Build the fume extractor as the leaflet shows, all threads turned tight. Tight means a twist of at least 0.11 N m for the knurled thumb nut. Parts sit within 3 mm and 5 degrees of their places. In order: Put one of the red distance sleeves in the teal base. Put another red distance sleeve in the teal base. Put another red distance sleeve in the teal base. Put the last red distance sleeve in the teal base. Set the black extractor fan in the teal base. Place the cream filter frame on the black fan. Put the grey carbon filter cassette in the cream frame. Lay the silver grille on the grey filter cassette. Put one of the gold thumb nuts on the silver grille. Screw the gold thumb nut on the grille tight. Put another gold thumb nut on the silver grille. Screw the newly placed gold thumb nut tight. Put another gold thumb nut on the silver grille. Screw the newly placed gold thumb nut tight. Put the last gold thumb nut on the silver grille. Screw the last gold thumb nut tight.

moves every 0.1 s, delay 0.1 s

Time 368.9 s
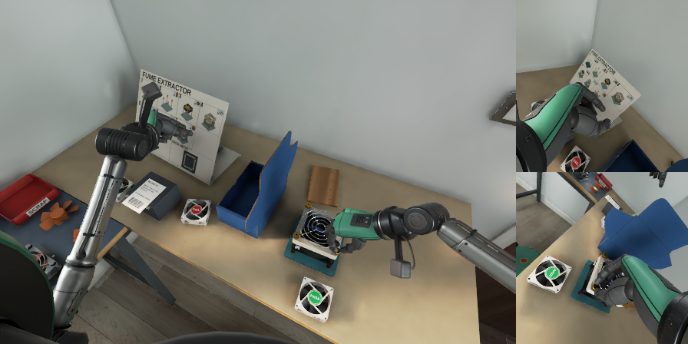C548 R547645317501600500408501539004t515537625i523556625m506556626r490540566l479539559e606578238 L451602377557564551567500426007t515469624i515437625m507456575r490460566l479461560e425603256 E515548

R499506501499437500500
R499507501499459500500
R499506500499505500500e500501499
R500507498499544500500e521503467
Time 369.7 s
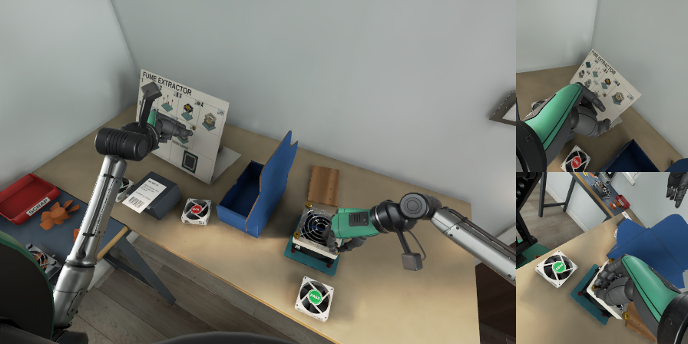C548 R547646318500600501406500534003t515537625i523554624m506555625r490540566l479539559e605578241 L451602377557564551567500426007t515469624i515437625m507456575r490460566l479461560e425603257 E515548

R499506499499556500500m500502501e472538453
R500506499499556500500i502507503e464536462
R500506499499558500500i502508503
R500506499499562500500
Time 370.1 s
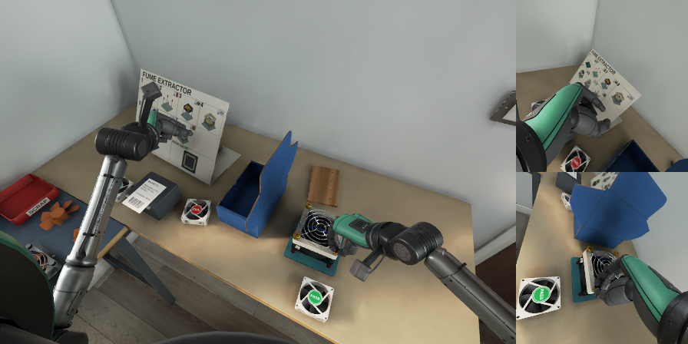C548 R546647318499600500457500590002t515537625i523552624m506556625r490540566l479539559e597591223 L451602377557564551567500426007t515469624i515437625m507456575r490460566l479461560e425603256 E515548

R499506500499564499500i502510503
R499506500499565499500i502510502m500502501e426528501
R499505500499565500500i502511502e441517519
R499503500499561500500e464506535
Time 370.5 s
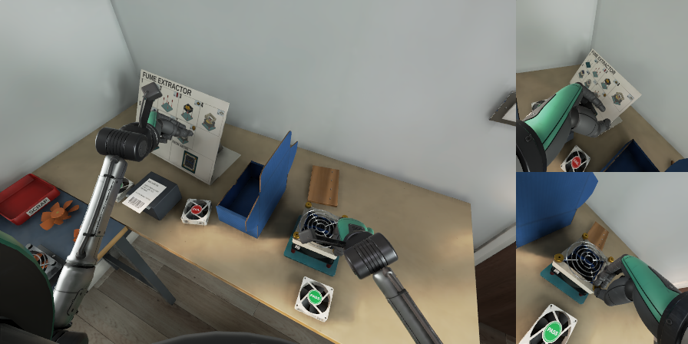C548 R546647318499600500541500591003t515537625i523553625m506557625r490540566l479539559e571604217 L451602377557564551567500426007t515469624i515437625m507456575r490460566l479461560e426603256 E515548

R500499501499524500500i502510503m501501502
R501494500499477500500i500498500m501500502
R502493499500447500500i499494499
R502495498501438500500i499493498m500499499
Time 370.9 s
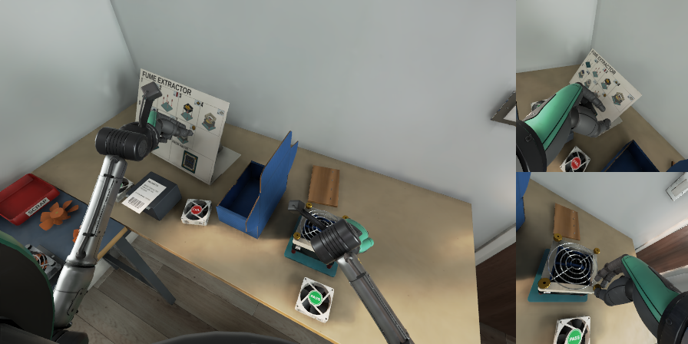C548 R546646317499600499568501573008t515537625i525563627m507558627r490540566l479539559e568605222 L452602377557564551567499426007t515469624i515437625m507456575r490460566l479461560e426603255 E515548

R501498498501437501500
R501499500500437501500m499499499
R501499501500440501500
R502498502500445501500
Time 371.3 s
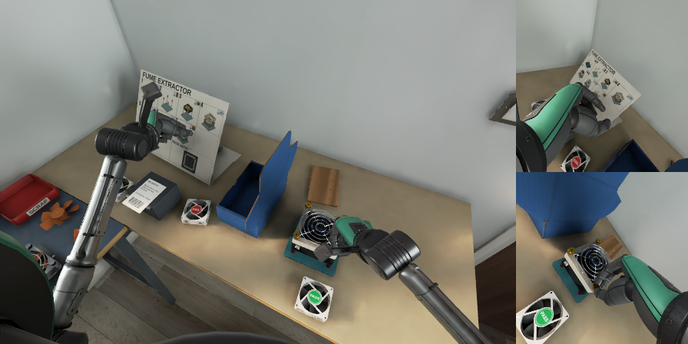C548 R546645317500600499487501599005t515537625i524556625m507557626r490540566l479539559e593594221 L451602377557564551567500426007t515469624i515437625m507456575r490460566l479461560e425603256 E515548

R502498501500448501500
R502498501500448501500
R501499501500447501500
R500499502500443501500
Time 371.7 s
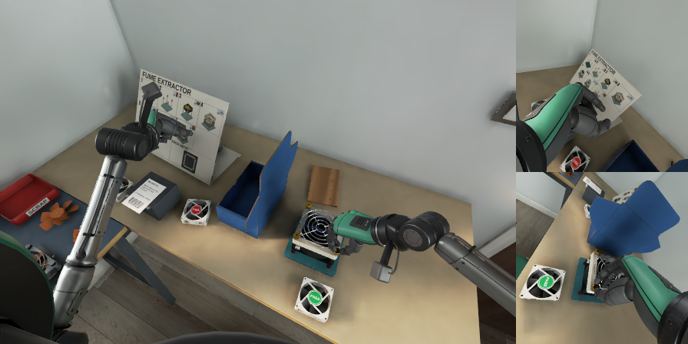C548 R547645317501600500422501562004t515537625i524556625m506557626r490540566l479539559e605581231 L451602377557564551567500426007t515469624i515437625m507456575r490460566l479461560e425603256 E515548

R499500502499439501500
R499503502499437501500
R499507502499445501500
R499507501499486501500
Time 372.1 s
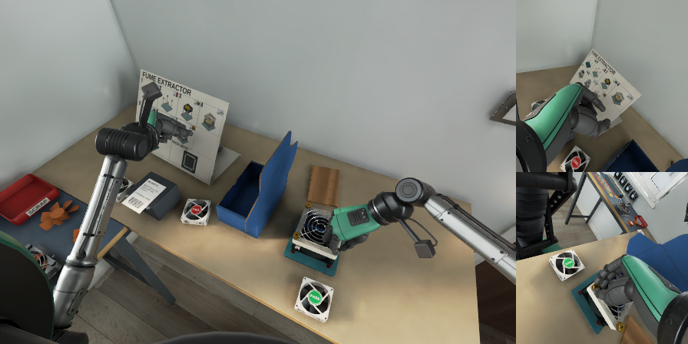C548 R547646318500600501401500484004t515537625i524556625m506557626r490540566l479539559e599580249 L451602377557564551567500426007t515469624i515437625m507456575r490460566l479461560e425603256 E515548

R500506499499531500500
R501506497499557499500
R502505497499563500500
R501505497499561500500i500502501m501503503e513508452
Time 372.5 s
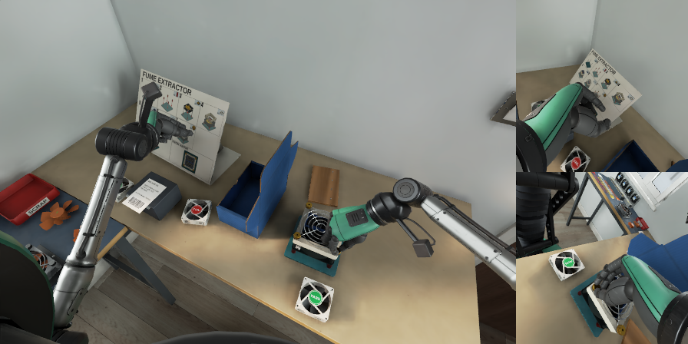C548 R547647318500600501400500503003t515537625i524555625m506554624r490540566l479539559e600581245 L452602377557564551567500426007t515469624i515437625m507456575r490460566l479461560e426603256 E515548

R499505498499557500500e496520452
R499505498499556500500m501503503e483527456
R499505497499556500500t501501499i499501500e473529462
R499505497500557500500m500505503e461532468
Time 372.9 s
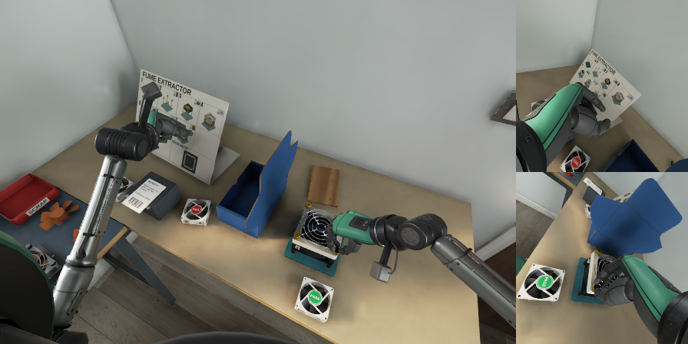C548 R547647318500600500434500575004t515537625i524556626m506554624r490540566l479539559e600587226 L451602377557564551567500426007t515469624i515437625m507456575r490460566l479461560e425603256 E515548

R498506498500560501500
R499506498499564501500i501500500m500505503e437533485
R499506499499565500500t500500501e433527498
R499506499499565500500m501505504e435520512
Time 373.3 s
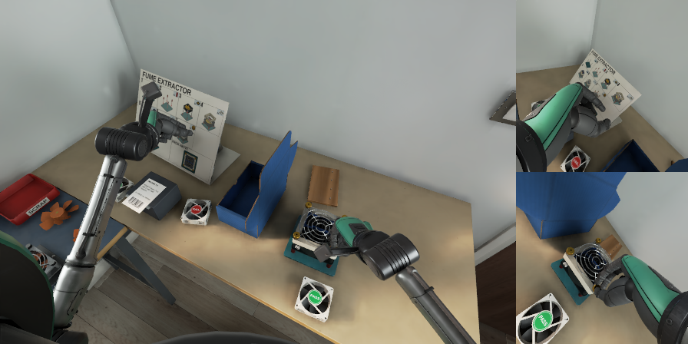C548 R546647318499600500511500599003t515538624i523557625m506555624r490540566l479539559e581600217 L451602377557564551567500426007t515469624i515437625m507456575r490460566l479461560e425603256 E515548

R498506499498564500500m501506504e455510531
R498505499499553500500e473503535
R499505500500530500500t500499500e487500522
hold
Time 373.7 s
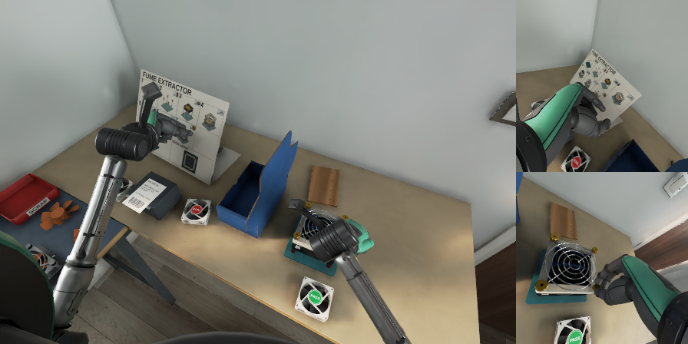C548 R547647318500600500581500558003t515538625i524557625m506556625r490540566l479539559e563605226 L452602377557564551567500426007t515469624i515437625m507456575r490460566l479461560e426603256 E515548

hold
Rm500506504
R499503499m500506504
R499499500
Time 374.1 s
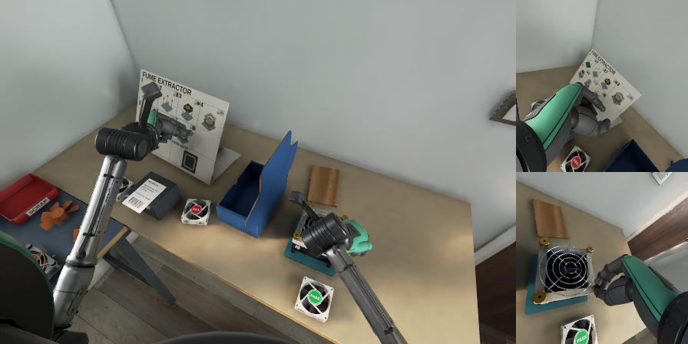C548 R547647319500600501586500551004t515537625i524557625m506556625r490540566l479539559e562605228 L451602377557564551567500426007t515469624i515437625m507456575r490460566l479461560e425603256 E515548

R500496500499490501500m500506503
R501495500500467501500
R502495499500447500500m500501500e557487479
R501497498500438500500m500496498e567478483
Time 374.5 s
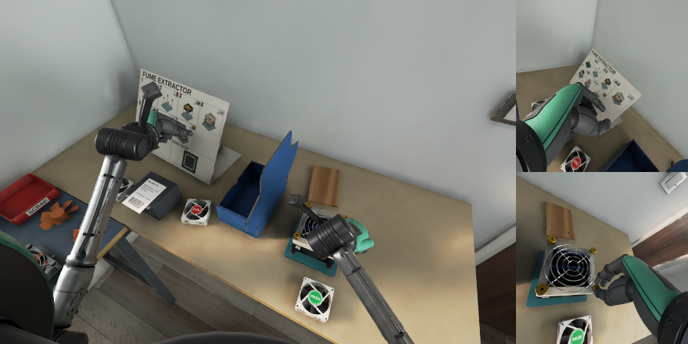C548 R547645318499600499574501567007t515537625i524557625m506561628r490540566l479539559e567605225 L452602377557564551567500426007t515469624i515437625m507456575r490460566l479461560e426603256 E515548

R501498499500437501500m500495497
R500499500501437501500
R501499501501439501500
R501499501500443501500
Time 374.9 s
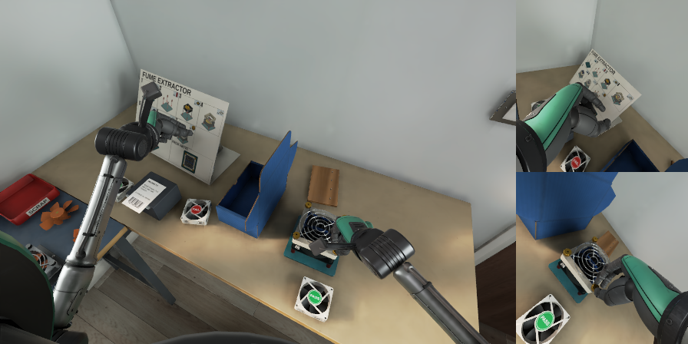C548 R546645318501600499495501600004t515537625i524557625m506557626r490540566l479539559e592594222 L451602377557564551567500426007t515469624i515437625m507456575r490460566l479461560e425603256 E515548

R502498501500447502500
R502498501500449502500
R502499502500450501500
R501499502500447501500
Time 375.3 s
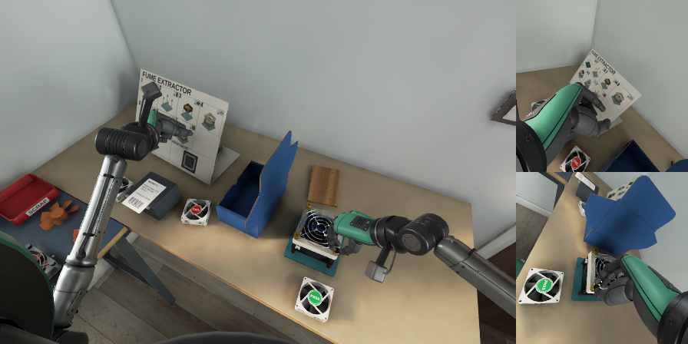C548 R547645317501600500427501568004t515537625i524557625m506557625r490540566l479539559e606581231 L451602377557564551567500426007t515469624i515437625m507456575r490460566l479461560e425603256 E515548

R499499502499442501500
R499501502499438501500
R498506502499437501500
R499507501
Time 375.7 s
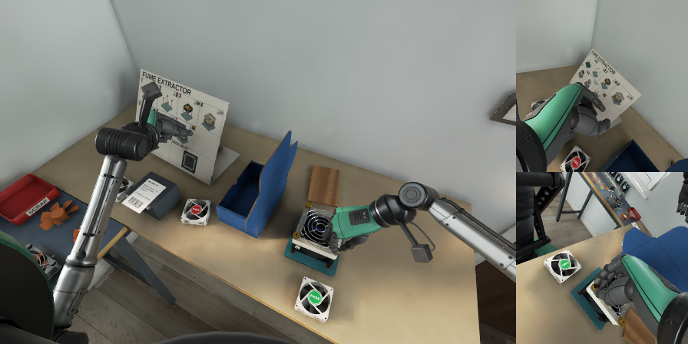C548 R547645318500600500400500495004t515537625i524557625m506557625r490540566l479539559e601579247 L451602377557564551567500426007t515469624i515437625m507456575r490460566l479461560e425603256 E515548

R499506500500510500500
R501506498500547499500e523503463
R502506497500562499500
R501505498499563500500m500503502e519504452
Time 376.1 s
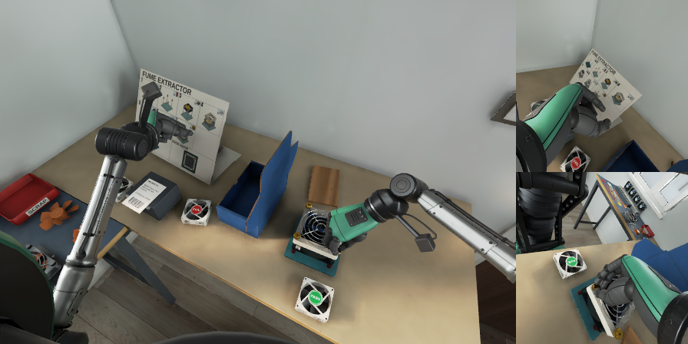C548 R547647318500600501400500492003t515537625i524556625m506554624r490540566l479539559e600579248 L452602377557564551567500426007t515469624i515437625m507456575r490460566l479461560e426603256 E515548

R499505498499560501500e502518450
R498505498499558501500i499501501e481534448
R499505498499558500500m501504503e468539453
R499505498499559500500e458537461
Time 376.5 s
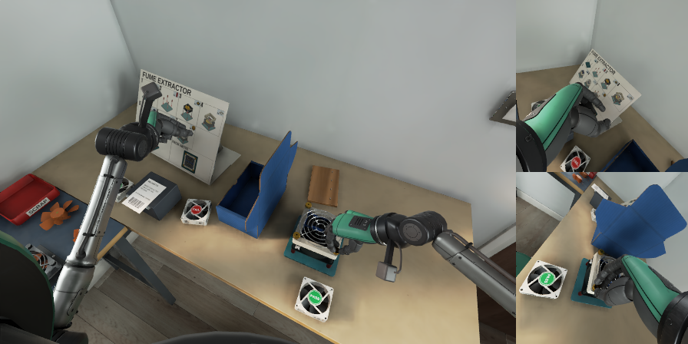C548 R546647318499600500428500569003t515537625i524556625m506554624r490540566l479539559e602586229 L451602377557564551567500426007t515469624i515437625m507456575r490460566l479461560e425603256 E515548

R499505499500561500500m501505504
R499505499500564500500
R499505499499565500500t501501499i501500499m500506503
R499505499499565500500t501502499e436521509
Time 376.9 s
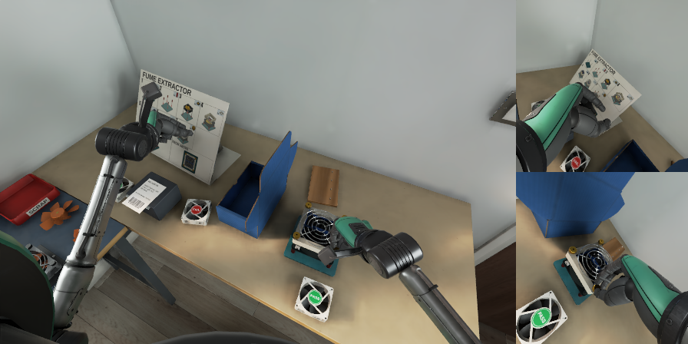C548 R547647319499600500504500600004t515537625i523557626m506554624r490540566l479539559e581600216 L451602377557564551567500426007t515469624i515437625m507456575r490460566l479461560e425603256 E515548

R499504499499565500500m500506504e455510528
R499501500499553500500t500500501e466505530
R500496500499510500500m500505504
R501494499500466500500t500499500
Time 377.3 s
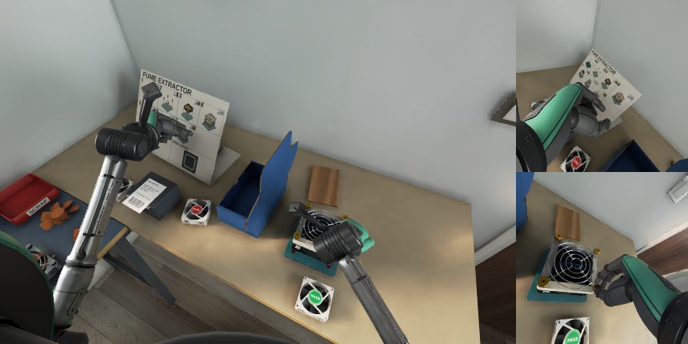C548 R547647318499600500577501563003t515538624i524557625m506557626r490540566l479539559e561606223 L452602377557564551567500426007t515469624i515437625m507456575r490460566l479461560e426603256 E515548

R502495498500443500500e564484482
R501496498500438500500m500498498e571475490
R501498500500437501500m500496497
R501499500500438501500
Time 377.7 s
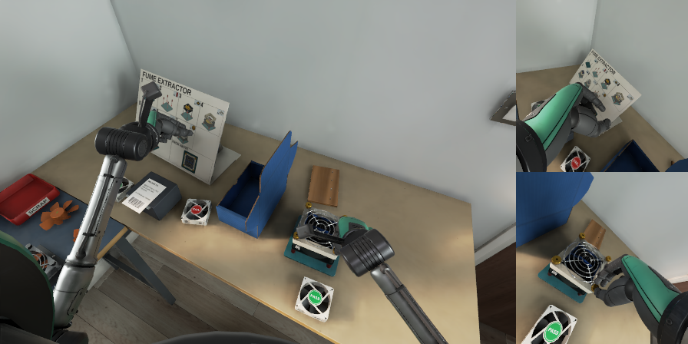C548 R546645318500600499525501597006t515537624i524557625m506560628r490540566l479539559e581601219 L451602377557564551567500426007t515469624i515437625m507456575r490460566l479461560e425603256 E515548

R501499501501441502500
R502499501500444502500
R503498502500446502500
R502498502500447501500e508485532
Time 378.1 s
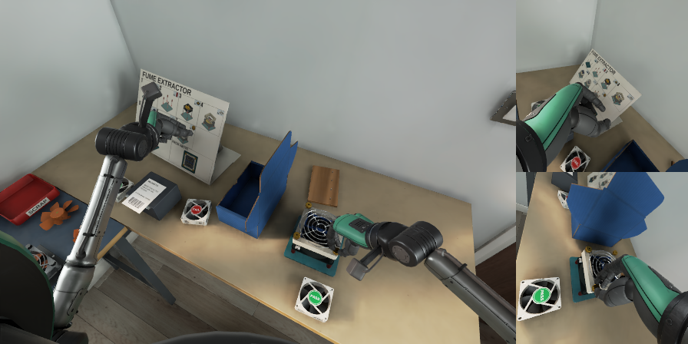C548 R546645317501600499444501583004t515537624i524557625m506557625r490540566l479539559e602586226 L451602377557564551567500426007t515469624i515437625m507456575r490460566l479461560e425603256 E515548

R501499501500446501500
R499499501500442501500
R499500502500438501500
R499505502499437501500
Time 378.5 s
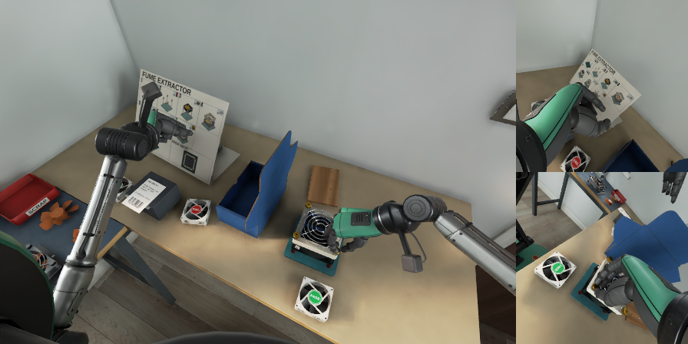C548 R547645318500600500402500520004t515537624i524557625m506557625r490540566l479539559e602582240 L451602377557564551567500426007t515469624i515437625m507456575r490460566l479461560e425603256 E515548

R499508502499459500500
R499507501499505500500
R501506498499544499500
R502505497500561499500
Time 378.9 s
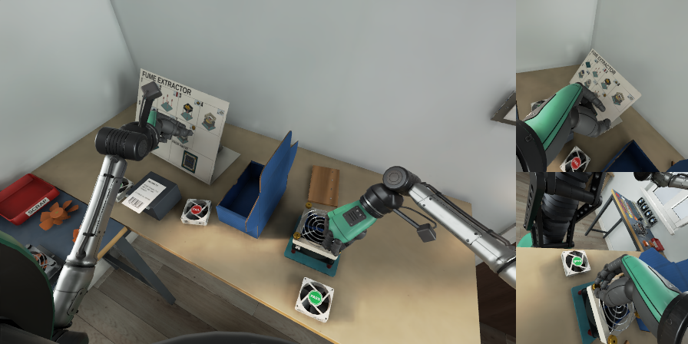C548 R547647318499600500404499471003t515537624i524556625m506554624r490540566l479539559e596581252 L452602377557564551567499426007t515469624i515437625m507456575r490460566l479461560e426603256 E515548

R502505497500563500500i500501501m500503502
R500505498499561501500e504514450
R499505498499559501500m501503503e487524452
R499505498499558500500e475529457
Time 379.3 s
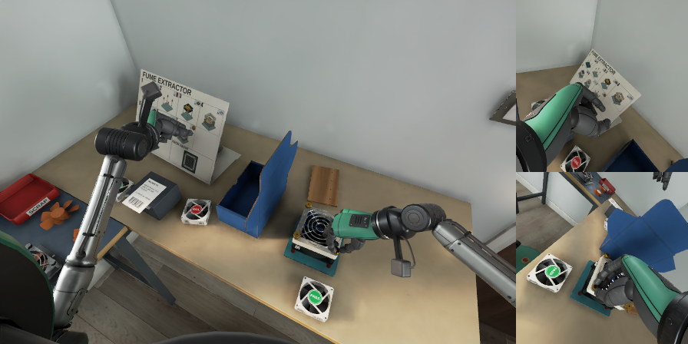C548 R547647318499600500415499552003t515537624i524555625m506555624r490540566l479539559e602585233 L451602377557564551567500426007t515469624i515437625m507456575r490460566l479461560e425603256 E515548

R499505498500558500500m501504503e464531464
R499505498499561500500i500502501m501505503
R499505498499563500500i500501500
R499505499499564500500t500501501i500499500m500505504
